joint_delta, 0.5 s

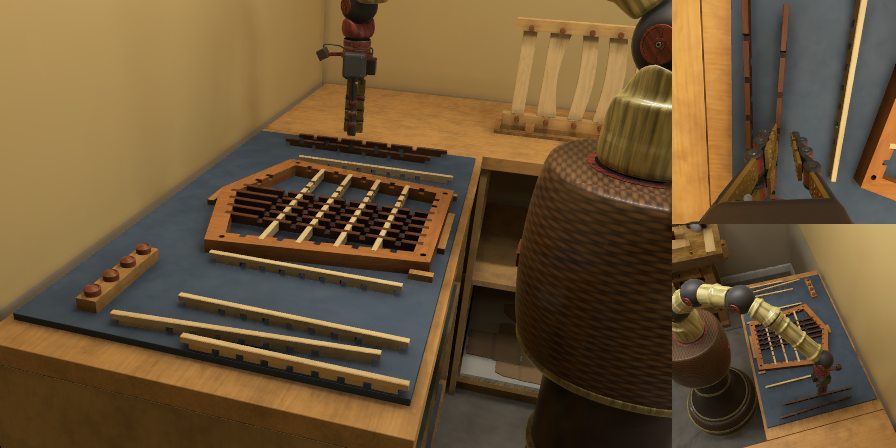R joints 33 45 23 62 0 50 136, 644 -394 86, 0 0 -100, -19 98 1, 19. Torso joints 249. Base. Camera 181 1062 537, 29 -86 -42, -94 -34 4

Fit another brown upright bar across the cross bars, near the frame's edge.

R505518491481495509567500 B500500500
